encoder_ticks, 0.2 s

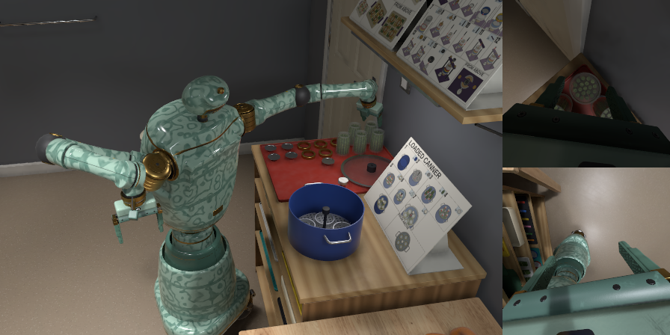R joints 66 136 -37 141 -87 102 -168, 229 -419 195, 0 0 -100, -48 -88 0, 110. L joints 107 81 -88 50 95 -96 82, 420 807 113, 4 43 -90, 99 -12 -1, 73. Torso joints 230. Base. Camera 1132 -1045 1100, -51 66 -54, 80 60 -1
2800,3596,1621,3649,1058,3209,138,110,3269,2964,1051,2612,3127,954,2976,73,230,0,0,2048

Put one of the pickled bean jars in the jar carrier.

2800,3596,1620,3650,1057,3208,139,110,3289,2961,973,2606,3145,999,2984,73,231,0,0,2048
